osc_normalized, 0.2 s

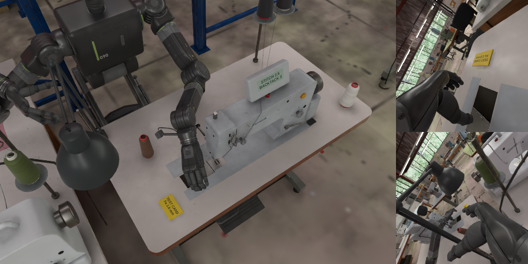R 370 -283 323, 28 94 -22, 89 -34 -31, 96, tips 15 -12 123, 21 106 124, 4 106 125, -13 107 122, -28 104 102. L 714 10 38, 37 17 -91, -78 60 -21, 75, tips 11 1 124, 21 -89 126, 4 -89 125, -12 -90 122, -27 -91 108. Camera 1185 -260 1051, -51 30 -80, 55 84 -3

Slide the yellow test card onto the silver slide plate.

[-0.007, -0.010, 0.000, 0.000, 0.000, -0.002, -1.00, 0.000, 0.000, 0.000, 0.000, 0.000, 0.000, 0.000, 0.000, 0.000, 0.000, 0.000, 0.000, 0.000, 0.000, 0.000, -0.002, -0.117, 0.053, 0.057, -0.040, -0.203, -0.46, 0.020, -0.030, 0.003, 0.000, 0.000, 0.000, 0.000, 0.000, 0.000, 0.000, 0.000, 0.000, 0.000, 0.000, 0.000]
